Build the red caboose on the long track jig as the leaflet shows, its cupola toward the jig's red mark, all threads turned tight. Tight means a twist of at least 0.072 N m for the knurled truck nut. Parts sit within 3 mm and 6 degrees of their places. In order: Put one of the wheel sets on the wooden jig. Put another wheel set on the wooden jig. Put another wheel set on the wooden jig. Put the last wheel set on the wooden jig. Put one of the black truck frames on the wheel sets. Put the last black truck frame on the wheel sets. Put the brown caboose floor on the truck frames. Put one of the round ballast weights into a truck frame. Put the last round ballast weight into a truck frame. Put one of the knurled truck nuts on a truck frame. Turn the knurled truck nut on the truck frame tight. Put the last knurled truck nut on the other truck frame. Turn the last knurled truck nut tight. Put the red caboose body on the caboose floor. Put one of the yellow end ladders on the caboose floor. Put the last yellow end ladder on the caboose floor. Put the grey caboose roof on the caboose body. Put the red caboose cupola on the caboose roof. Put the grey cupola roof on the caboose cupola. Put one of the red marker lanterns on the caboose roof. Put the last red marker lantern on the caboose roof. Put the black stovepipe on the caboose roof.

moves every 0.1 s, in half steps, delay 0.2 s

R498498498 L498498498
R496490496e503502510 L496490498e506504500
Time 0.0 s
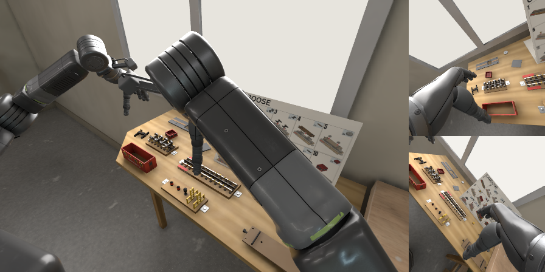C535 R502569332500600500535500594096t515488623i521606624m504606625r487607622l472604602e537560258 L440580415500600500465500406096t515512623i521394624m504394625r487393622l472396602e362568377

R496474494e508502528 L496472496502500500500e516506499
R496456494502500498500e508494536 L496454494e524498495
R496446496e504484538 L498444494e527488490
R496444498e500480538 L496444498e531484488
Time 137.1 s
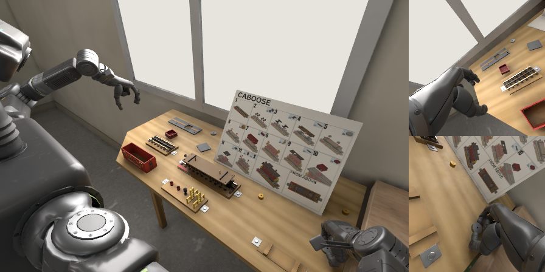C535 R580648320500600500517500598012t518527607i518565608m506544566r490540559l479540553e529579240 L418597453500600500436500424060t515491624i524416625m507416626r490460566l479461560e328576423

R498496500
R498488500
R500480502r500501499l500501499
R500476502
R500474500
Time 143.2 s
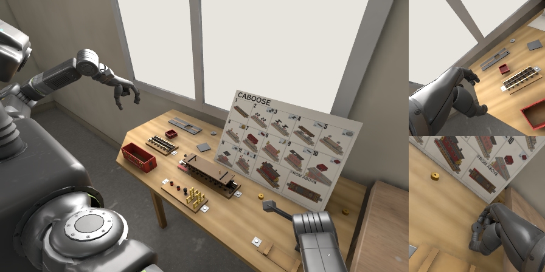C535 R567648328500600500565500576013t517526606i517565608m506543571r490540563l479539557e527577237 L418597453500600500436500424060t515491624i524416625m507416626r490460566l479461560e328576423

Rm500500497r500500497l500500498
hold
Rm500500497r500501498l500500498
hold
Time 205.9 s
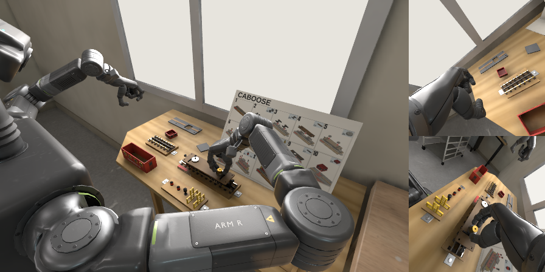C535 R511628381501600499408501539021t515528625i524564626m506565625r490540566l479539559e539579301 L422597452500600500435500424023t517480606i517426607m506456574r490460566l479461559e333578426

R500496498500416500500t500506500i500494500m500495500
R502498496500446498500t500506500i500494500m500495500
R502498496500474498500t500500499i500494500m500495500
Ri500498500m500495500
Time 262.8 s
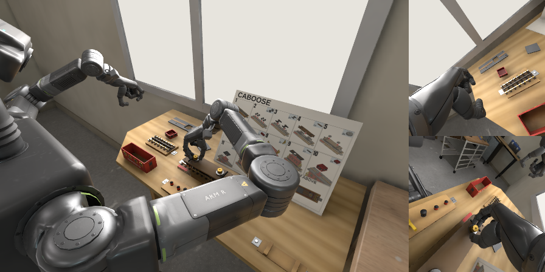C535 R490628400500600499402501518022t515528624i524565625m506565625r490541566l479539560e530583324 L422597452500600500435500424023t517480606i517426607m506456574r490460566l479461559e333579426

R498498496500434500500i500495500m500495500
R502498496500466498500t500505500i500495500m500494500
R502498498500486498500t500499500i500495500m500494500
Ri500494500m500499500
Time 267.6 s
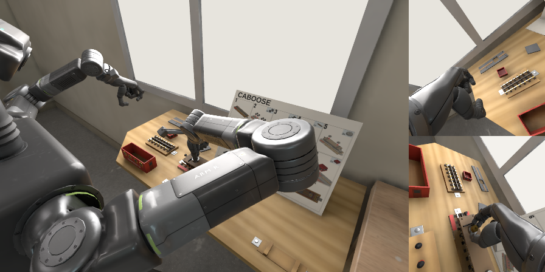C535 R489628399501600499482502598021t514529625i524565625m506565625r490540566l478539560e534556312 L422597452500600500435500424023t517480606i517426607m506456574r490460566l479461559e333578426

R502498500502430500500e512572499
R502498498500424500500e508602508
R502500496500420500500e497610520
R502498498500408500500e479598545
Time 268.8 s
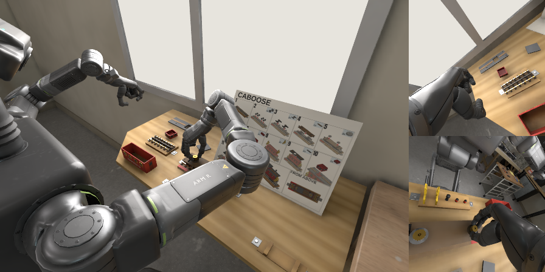C535 R489628400499600500405499469013t515533625i524561625m506561626r490540566l478539560e522583335 L422597452500600500435500424023t517480606i517426607m506456574r490460566l479461559e333578426

Rt501512496i498496498m499495497r500500498l501500498
Rt501518494i498495498m499495497r500500497
R500498498502506500500t501516495i499494498l501500497e506492496
R498496496502522500500m500494497r500500497
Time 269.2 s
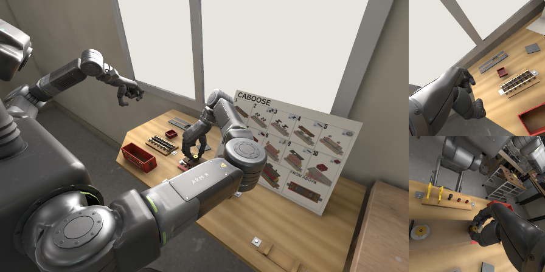C535 R490628400500600500406500467010t516534624i523560625m506559625r490540564l479539558e521583336 L422597452500600500435500424023t517480606i517426607m506456574r490460566l479461559e333578426

R498498496500548500500i499493498r500500497l501500497
R500498496500582500500t500512496i499494498m500494497
R502498496500606500500t500511497i499495499m500495498r500500497l500500498e555502415
R500498496502614500500l500500498
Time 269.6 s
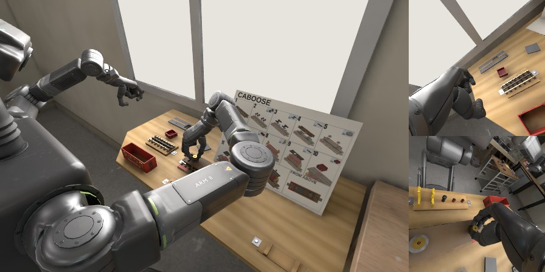C535 R489628400500600500401500490009t516535624i524559625m506559625r490540561l479539556e524583332 L422597452500600500435500424023t517480606i517426607m506456574r490460566l479461559e333578426

R500498498502612500500t501512496i499495498r500501497l500500498e541472421
R498498498502600500500t501514495i498494498m500493497l500501498
R500498498500590502500t502516494i498494497l500501498e520454459
R500498498500584502500m500492496r500501499
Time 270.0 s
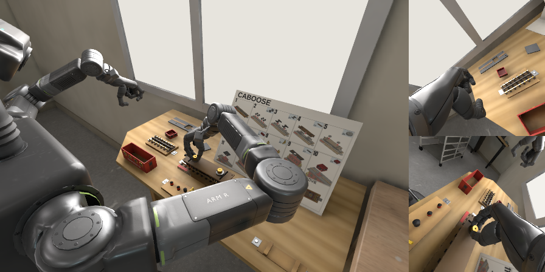C535 R489628400501600500422501563010t515535624i524559625m506560625r490540558l479539553e534581315 L422597452500600500435500424023t517480606i517426607m506456574r490460566l479461559e333578426

R500498498500582500500l500501499e505454488
R498498498500580500500i499493498r499501499
R498498498500582500500
R500496498500590500500
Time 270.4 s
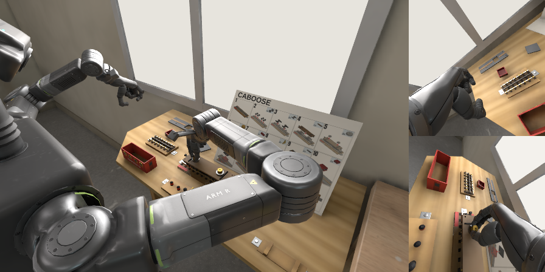C535 R489628399501600499476501597010t515535624i523559625m506560625r490541557l478541551e537570310 L422597452500600500435500424023t517480606i517426607m506456574r490460566l479461559e333578426

R500498500502598500500r500502499l500501499e479496549
R500498500502608500500
R500498500500616500500e455498587
R500498500500620500500
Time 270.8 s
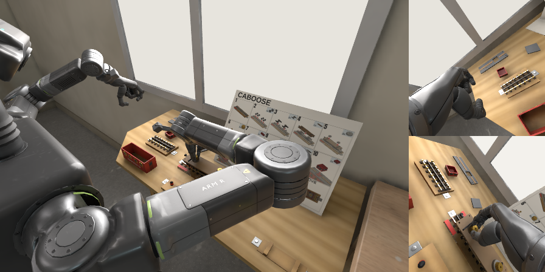C535 R489628400500600500542500591009t515535624i524559625m507560625r490543556l478542551e533570319 L422597452500600500435500424023t517480606i517426607m506456574r490460566l479461559e333578426

R502498498498620498500e437502592
R500498496498620500500e425472589
R500498496498616500500t502512496i499495498m499494497e422444577
R500496496498592498500t501504499i500498499m500498499e433440556
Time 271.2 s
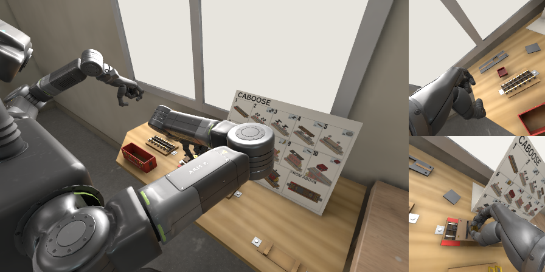C535 R489628400499600500595501530009t515535624i524559625m507560625r490543556l478542550e521568337 L422597452500600500435500424023t517480606i517426607m506456574r490460566l479461559e334579426

R502496496498562498500t500499500i500501500m500501500e454470537
R502496498498532500500t500499500i500501500
R502496496500510502500t500498500i500502500m500502500
R500498496500486502500t500498500i500503500m500502500
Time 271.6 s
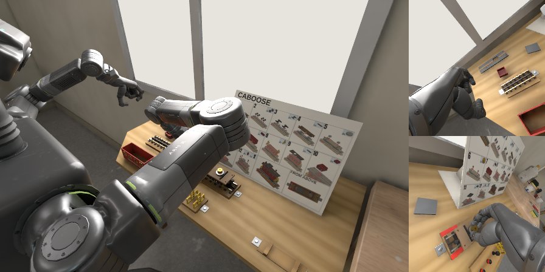C535 R489628400500600499598500482013t514533624i524560625m506561625r490543556l478542550e512561345 L422597452500600500435500424023t517480606i517426607m506456574r490460566l479461559e334579426

R500498496500462500500t500498500i500503500m500503500
R500494498500428500500e530474466
R500492498500398500500t500498500r500499502l500499501e551482445
R500488496500380500500i500501500r500498506l501498505e566486424
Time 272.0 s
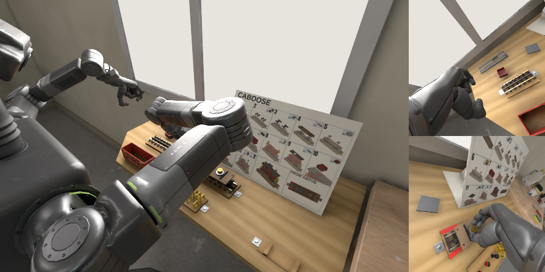C535 R489628400499600499600501507018t514531624i524563625m506564625r490543556l478542550e515559342 L422597452500600500435500424023t517480606i517426607m506456574r490460566l479461559e334578426

R502488494500378500500t501499500r500498504l501497505e569492412
R502486494502378502500r500498506l501498506e564494404
R500488494500380502500t501503500i499499500m500498500r500499506l500499505e557502406
R502488498502392500500t500505500i499496500m500495500e540500424
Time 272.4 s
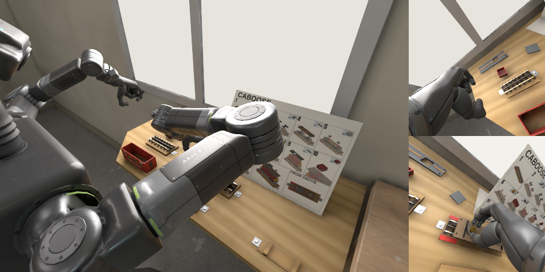C535 R489626399500600498560501580020t515529624i524564625m506564625r490541561l479539556e528557325 L422597452500600500435500424023t517480606i517426607m506456574r490460566l479461559e334578426

R502494498502406500500e527494444
R502496500502416502500t500504500i500496500m500495500
R502496498500422502500t500504500i500496500m500496500
R504496500500428502500t500504500l501500500
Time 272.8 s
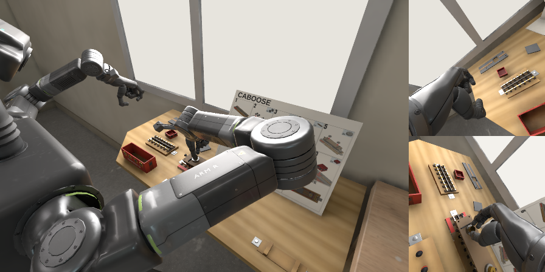C535 R489625399501600499502501600011t515534624i523561625m506560625r490540566l478539559e533556314 L422597452500600500435500424023t517480606i517426607m506456574r490460566l479461559e333578426

R502496500500430502500t500501500i500501500m500499500
R500498500502426500500t500505498i500498499m500497499r500500499e510574503
R502498498502420500500t500501500i500498500m500499500r500499500e505602516
R502500496500416500500t500504499i500498500m500498499r500500499e492610533
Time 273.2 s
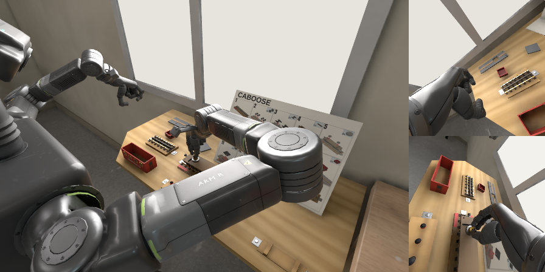C535 R489624400501600500447501585005t515538624i523558625m506556625r490540566l479539559e536564311 L422597452500600500435500424023t517480606i517426607m506456574r490460566l479461559e333578426

R502500498500404500500t501509497i499497499m499496498r500500497l500500498e475592554
R500500498500390500500t500498501i500501501m500501501r500500499l500500499
R500498498500402500500t500498500i500501500m500501500r500500501l500500501
R498496498502430500500t500502500i500498500m500499500r500501500l500501500
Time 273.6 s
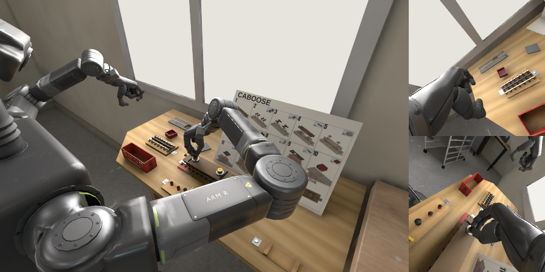C535 R490625400500600500406500533000t516543622i523556624m506553624r490540564l479539558e532582320 L422597452500600500435500424023t517480606i517426607m506456574r490460566l479461559e333578426

R500498498500462500500t500497501i501499500m500501500r500500502l500500501
Rm500501501r500500501
hold
hold
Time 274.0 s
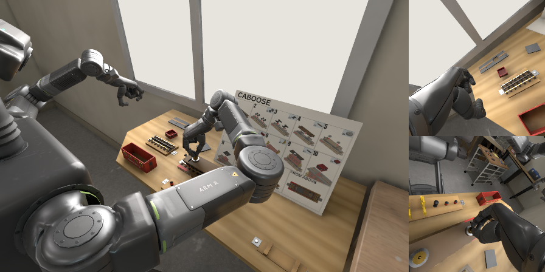C535 R489625400500600500400500500001t515540624i524555625m506555625r490540566l478539559e527583328 L422597452500600500435500424023t517480606i517426607m506456574r490460566l479461559e333578426

hold
R500502498
R500506498502500500500
R502510498
R502512498
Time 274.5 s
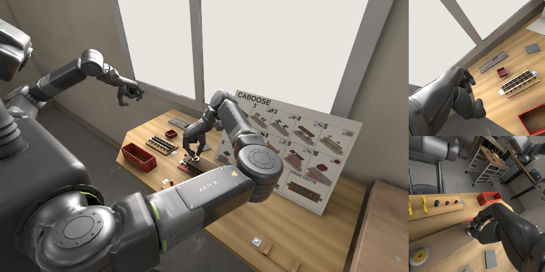C535 R490625400500600500400500500003t515538624i524556625m506556625r490540566l478539559e527583328 L422597452500600500435500424023t517480606i517426607m506456574r490460566l479461559e333578426

R502520498
R502526498m500502501
R504532498t499500500m500503502
R504536498498504498500
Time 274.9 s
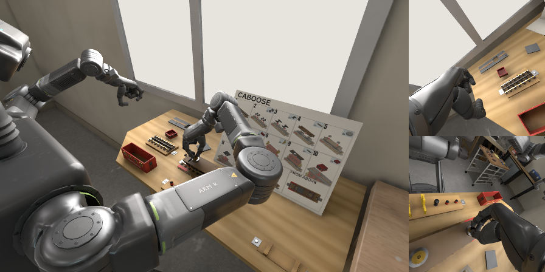C535 R489626400500600501400500500002t515538624i524555625m506554624r490540566l478539559e527584328 L422597452500600500435500424023t517480606i517426607m506456574r490460566l479461559e333578426

R504538498498520498500i499500500m501503503
R506538498496542498500t500502500i499499500m500503502e520512465
R506538496496568500500t501507498i499497499m500501501r500500498l501501498e531508444
R506538496496588500500t501511496i499495498m500499500r500500497e536504432
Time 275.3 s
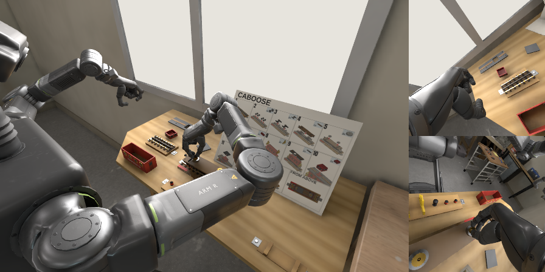C535 R489626400500600502400500506002t515538624i524555625m506554623r490540566l478539559e528584327 L422597451500600500435500424023t517480606i517426607m506456574r490460566l479461559e334578426

R506538496498596502500l501500497e534500430
R506536494498596502500t502511496i499495498m500497500r500500497l500500498
R504536494496592502500t502515495i499494498m500495499r500500497l500500498
R504536494496588502500t503517494i499493497l500500498
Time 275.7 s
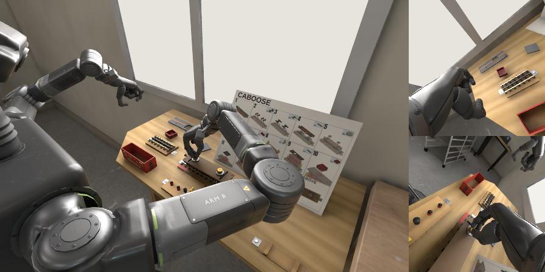C535 R489626400501600502418500557000t514540623i523554624m506555622r490540564l479540557e534582315 L422597451500600500435500424023t517480606i517426607m506456574r490460566l479461559e333579426

R504536494496586502500r500500497l501501498e503508488
R502536494496588502500t503516494i498494498l501501498
R502536494496590502500t503514495m499495499r500501497l500501498
R500536494496594502500t502513495i498495498l500500498
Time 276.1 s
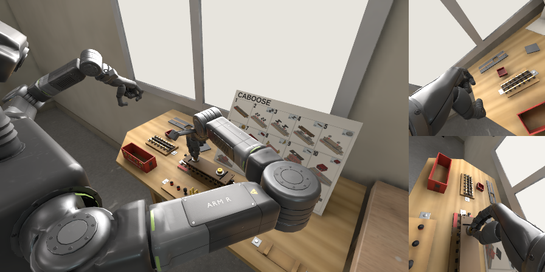C535 R489626400501600501467499594000t514540623i524553624m507555623r490540561l479540555e537578309 L422597451501600500435500424023t517480606i517426607m506456574r490460566l479461559e333578426

R500536494496600502500t503512496m499496500r500501498l500500498
R500536494496604502500t503511496i499496498m500496500l500501498e464522572
R500536494496604502500r499501499e457522579
R500536494496604502500r499501499e449524581
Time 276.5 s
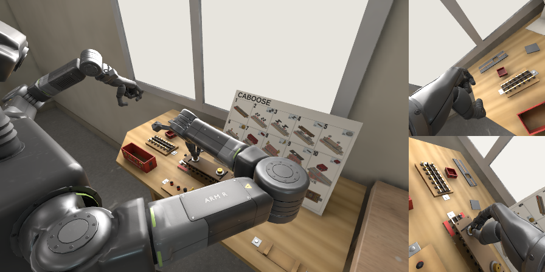C535 R489626400501600501540499592000t513540623i523553624m506555623r490541557l479541552e532580320 L422597451500600500435500424023t517480606i517426607m506456574r490460566l479461559e333578426

R498536494496598502500e447502577
R498536494496582502500t505514495i499495498m500495499r500501499e454480563
R498536494496560502500t506515495m499494499e463474546
R498534494496532502500t507516495i499495498m499493499e481492523
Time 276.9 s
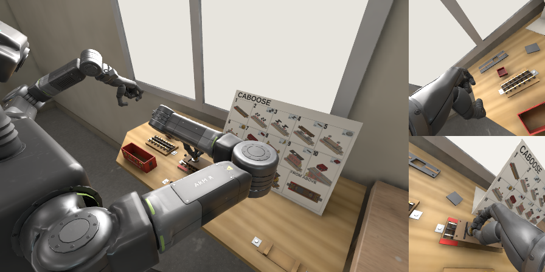C535 R489626400501600501589499545000t511540623i523552624m506557622r490542556l478542551e523577335 L422597452500600500435500424023t517480606i517426607m506456574r490460566l479461559e334578426

Rt508516494i499495498m499492499e491508511
R500534492t508516494
hold
hold
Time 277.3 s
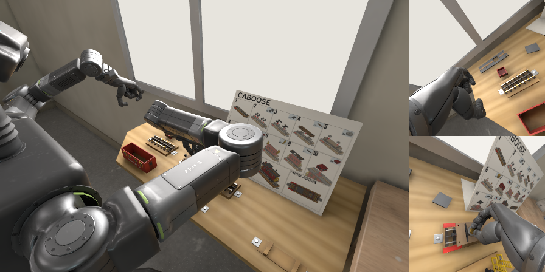C535 R489626400501600501597499526000t509541623i523552624m506558622r490543556l478542551e520574338 L422597452500600500435500424023t517480606i517426607m506456574r490460566l479461559e334579426

Rt508515495
R500526492e498504502
R500518492e498492502
R500508492t508514495i499496498m499493499e500486500
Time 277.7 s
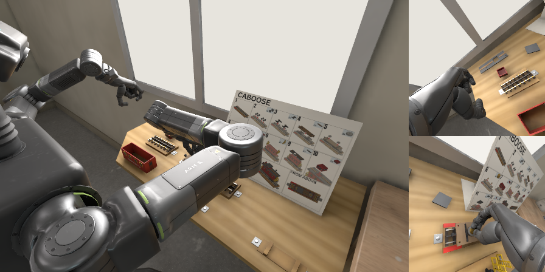C535 R489626400501600501597499526000t509541623i523552624m506557622r490543556l478542551e520574338 L422597452500600500435500424023t517480606i517426607m506456574r490460566l479461559e334578426

R498500492t508513495e498482500
R498498494t507507497i500501500m500497500r500500502l500499501e496480502
R500494496t505494501i501508501m501508502r500499503l501498506e496478502
R502488496t504485502i501513501m501513503r500498508l501498505e498478500
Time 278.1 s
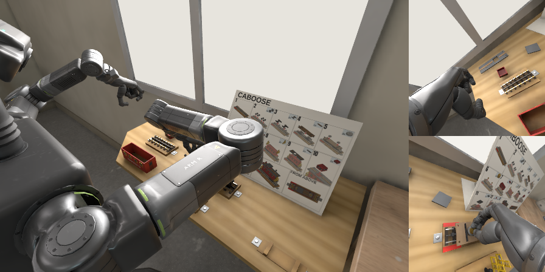C535 R489626400500600499596500526000t511542622i523553624m505553622r490543556l478542551e520569338 L422597452500600500435500424023t517480606i517426607m506456574r490460566l479461559e334578426

R502478496t503483502i501514501m500512502r500499505l500499504e496474500
R500478496t501488501i500508501e496478500
R500482498t500496500r500500502l500500502
hold
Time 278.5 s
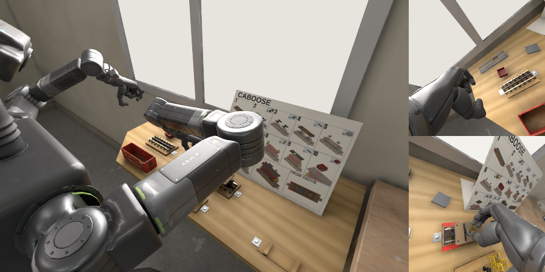C535 R489623400500600499597500526023t515528624i524566625m506566625r490541563l478539556e520564338 L422597452500600500435500424023t517480606i517426607m506456574r490460566l479461559e334578426

R500496498r500500502
Rr500500502l500500502
hold
Rr500499501
Rl501500501
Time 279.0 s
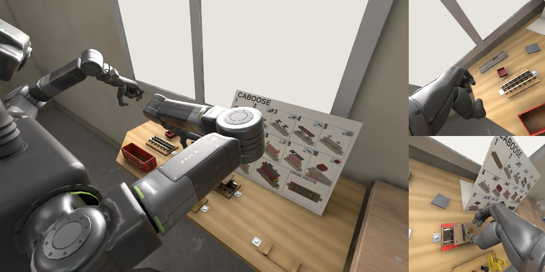C535 R489622400500600499597500526026t515526624i524567626m506567625r490540566l478539559e520563338 L422597452500600500435500424023t517480606i517426607m506456574r490460566l479461559e334578426

hold
R500488498e498488500
R500468498e496462496
R502452496e494452494
R500450496e492450494
R500462498e492460494
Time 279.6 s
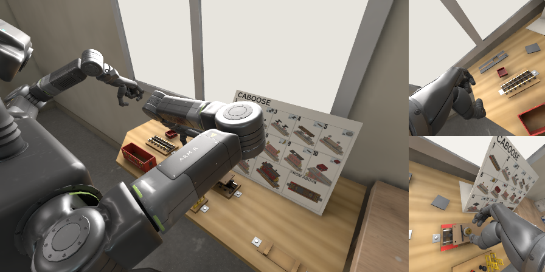C535 R489618400500600499597500526026t515526624i524567626m506567625r490540566l479539560e519560337 L422597452500600500435500424023t517480606i517426607m506456574r490460566l479461559e334579426

R500480498
hold
hold
hold
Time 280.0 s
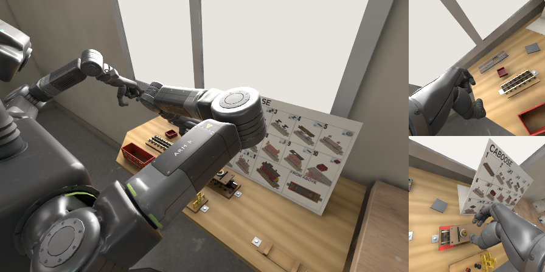C535 R489612400500600499597500526026t515526624i524567626m506567625r490540566l479539560e518552336 L422597452500600500435500424023t517480606i517426607m506456574r490460566l479461559e334579426

B500499500
B498492500
B496479500
B493464501
B491452501
